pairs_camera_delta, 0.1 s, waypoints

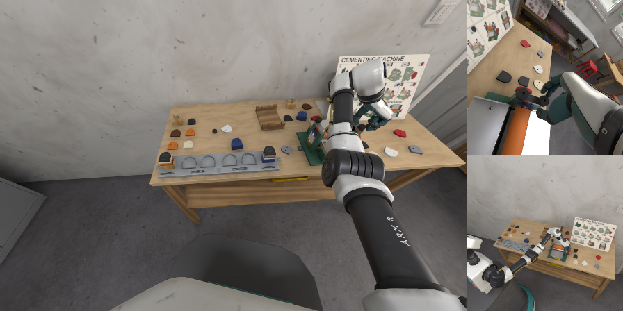R 499 -115 605, 2 60 80, 99 12 -11, 33, tips 14 23 124, 23 71 125, 6 71 125, -10 42 58, -22 41 53. Base. Camera 578, -2 -60 -80

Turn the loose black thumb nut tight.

position x=+0 y=+0 z=+0 rotation rx=+0.1 ry=-0.4 rz=-0.6 grip=+1 thumb thumb_x=+0 thumb_y=-1 thumb_z=+0 index index_x=+0 index_y=+1 index_z=+0 middle middle_x=+0 middle_y=+1 middle_z=+0 ring ring_x=+0 ring_y=-1 ring_z=+5 little little_x=+1 little_y=-1 little_z=+2 | base forward=+0 left=+0 turn_left=+0.0
